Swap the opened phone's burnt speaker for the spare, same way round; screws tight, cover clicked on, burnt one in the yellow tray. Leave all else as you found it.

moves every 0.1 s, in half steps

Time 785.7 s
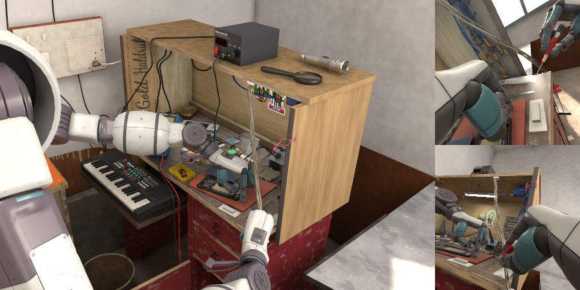C528 R531690490507550586536418544000t522543653i524570655m509556579e464661338 L524703535529593476412536531000t530445600i526441653m508446593e375647551

L500496500
L501494502
Rt501509497 L502494506
L502494511
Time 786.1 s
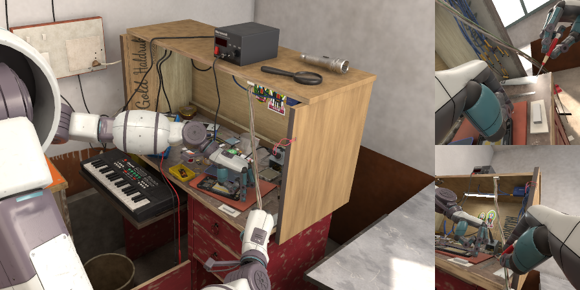C528 R531690490507550586536418544000t522543653i524570655m509556579e464661338 L524702535529593476412536531000t530445600i526441653m508446593e376646552

L503494515
L505492516
L504492514
L504494509
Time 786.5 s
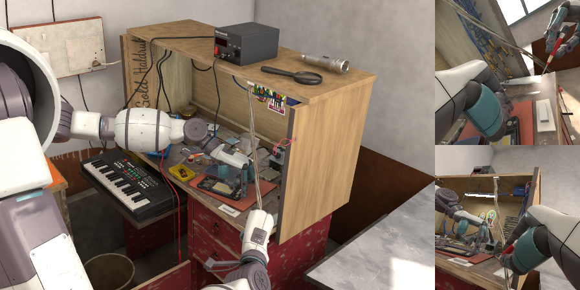C528 R531690490507550586536418544000t521543653i524570655m509556579e464661338 L525700538529593476412536531000t530445600i526441653m508446593e377645552

L501498504
hold
hold
hold
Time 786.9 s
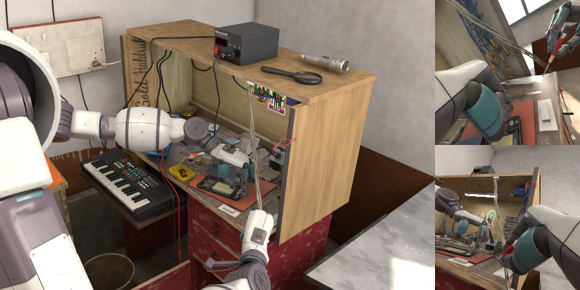C528 R531690490507550586536418544000t521543653i524570655m509556579e464661338 L525700539529593476412536531000t530445600i526441653m508446593e377645552

hold
hold
hold
hold
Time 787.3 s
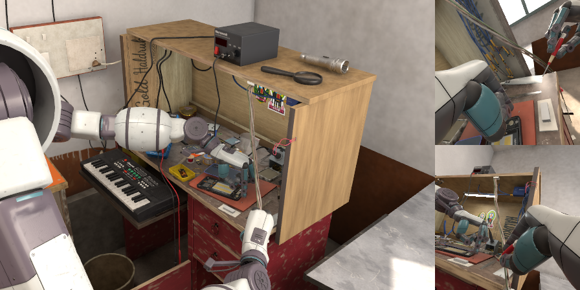C528 R531690490507550586536418544000t521543653i524570655m509556579e464661338 L525700539529593476412536531000t530445600i526441653m508446593e377645552

hold
hold
hold
hold
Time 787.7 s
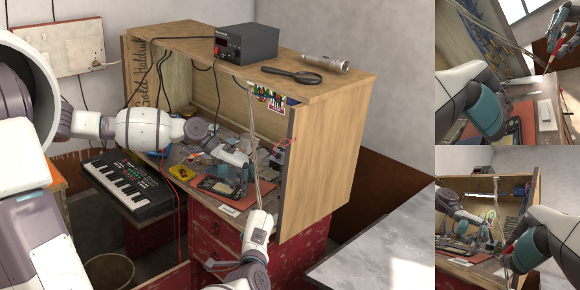C528 R531690490507550586536418544000t521543653i524570655m509556579e464661338 L525700539529593476412536531000t530445600i526441653m508446593e377645552

hold
hold
hold
L497482509513492487500
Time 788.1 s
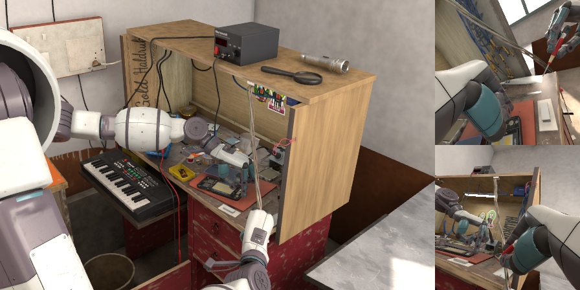C528 R531690490507550586536418544000t521543653i524570655m509556579e464661338 L525700539529593476412536531000t530445600i526441653m508446593e377645552

L493464519529484474500
L493458519536480467500
L502460513535480465500
L513468508535482465500
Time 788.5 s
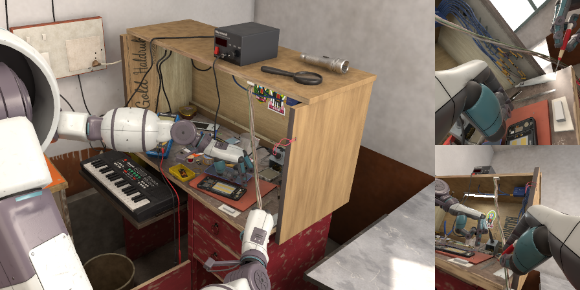C528 R531690490507550586536418544000t521543653i524570655m509556579e464661338 L525692544548587501416546529000t530445600i526441653m508446593e366648553

L520472506536482464500
L525476505536480464500
L529478508535478465500
L542476513533480469500
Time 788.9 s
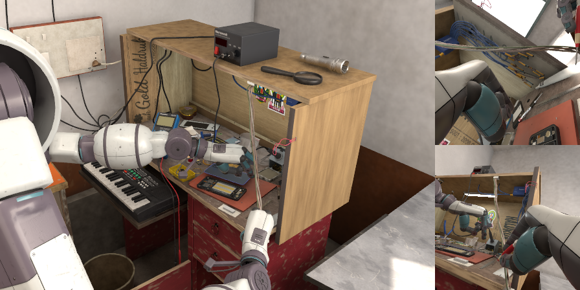C528 R531690490507550586536418544000t521543653i524570655m509556579e464661338 L531686546566570527425558531000t530445600i526441653m508446593e363662536

L557480518530482473500
L567486516527484475500
L569500508524486478500
L570512498518488484500
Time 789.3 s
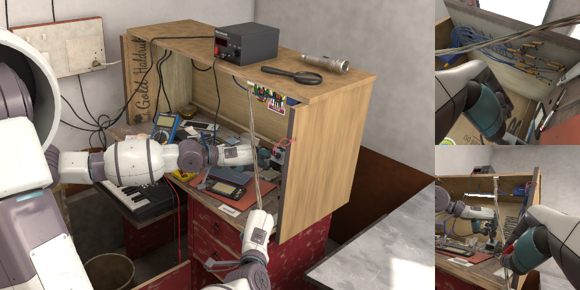C528 R531690490507550586536418544000t521543653i524570655m509556579e464661338 L544682550573552545432565535000t530445600i526441653m508446593e375668520

L567522490512492490500
L546518489
hold
L502502499500498500500
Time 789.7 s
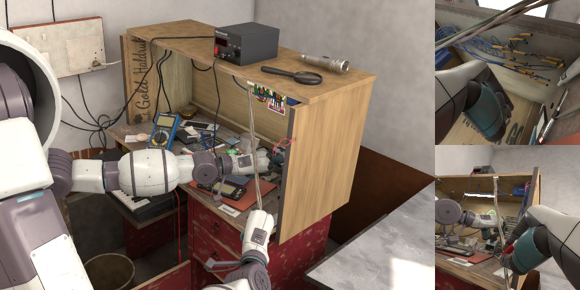C528 R531690490507550586536418544000t521543653i524570655m509556579e464661338 L553685549574546550434566537000t530445600i526441653m508446593e385669514

hold
hold
L494502509
L488502515
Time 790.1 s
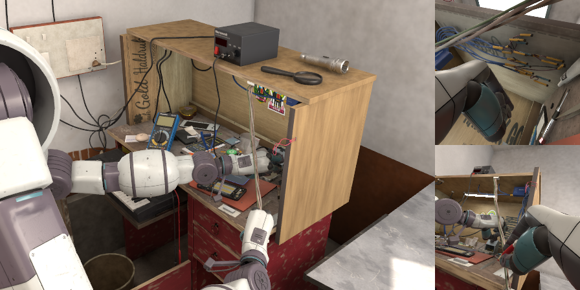C528 R531690490507550586536418544000t521543653i524570655m509556579e464661338 L553684549573545551434566536000t530445600i526441653m508446593e385669513

hold
L495500503
L500500500
hold
